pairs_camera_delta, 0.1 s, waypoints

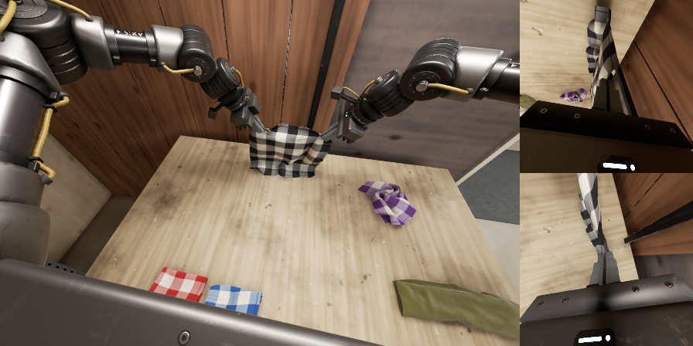R 209 -116 615, -37 27 89, 24 -90 37, 2. L 0 -146 638, 48 38 79, 11 -92 38, 2. Base. Camera 1446, 0 -64 -77

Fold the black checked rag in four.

R: position x=-4 y=+25 z=-1 rotation rx=+0.3 ry=+0.1 rz=+0.0 | L: position x=-4 y=+25 z=+0 rotation rx=+0.2 ry=+0.0 rz=+0.0 grip=-2 | base forward=+0 left=+0 turn_left=+0.0
